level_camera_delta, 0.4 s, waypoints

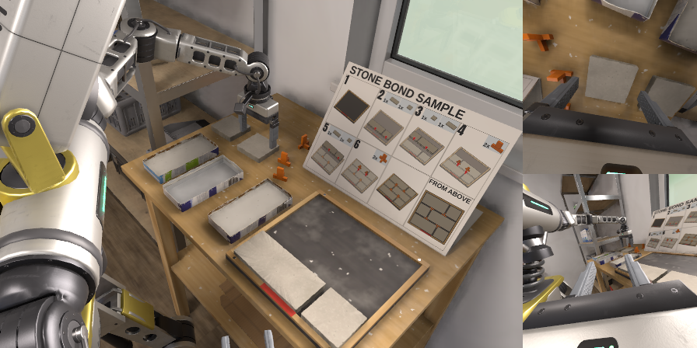R -20 582 283, -15 -16 98, 99 0 15, 52. L -9 674 931, 0 100 0, -72 0 70, 106. Base. Camera 726, 0 66 75, 100 0 0

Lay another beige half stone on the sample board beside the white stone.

R500500500 L501530500500501500500 B500500500
